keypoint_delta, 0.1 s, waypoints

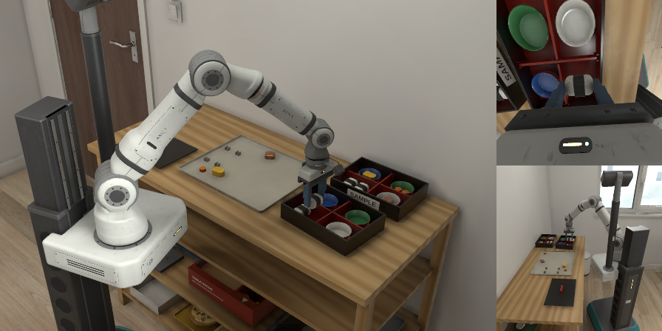R 201 979 1428, 0 100 0, -73 0 -68, 53. Base. Camera 1073, 0 52 86, 100 0 0

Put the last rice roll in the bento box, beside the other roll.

R499518499497499497504499502 B501500499
